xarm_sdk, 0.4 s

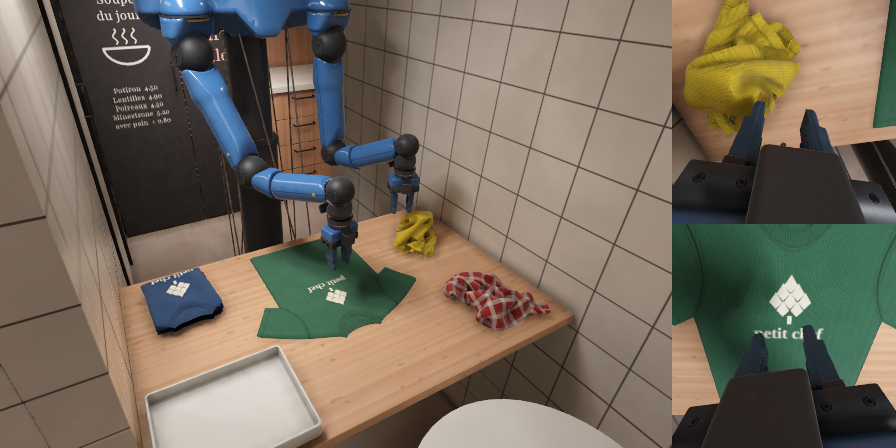R 536 11 120, 0 0 -100, 22 -98 0, 40. L 389 329 137, 0 1 -100, -37 -93 -1, 40. Base. Camera 1377 -458 829, -75 41 -52, 47 88 1
right.set_servo_cartesian([536.4, 10.7, 120.2, -180.0, 0.2, 12.6])
right.set_gripper_position(363)
left.set_servo_cartesian([389.4, 329.4, 137.5, -179.5, 0.1, -21.6])
left.set_gripper_position(366)
base.move(0.0, 0.0, 0.0)

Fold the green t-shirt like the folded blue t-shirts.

right.set_servo_cartesian([537.7, 9.2, 120.5, -180.0, 0.1, 13.9])
left.set_servo_cartesian([390.1, 328.6, 137.3, -179.4, -0.4, -22.0])
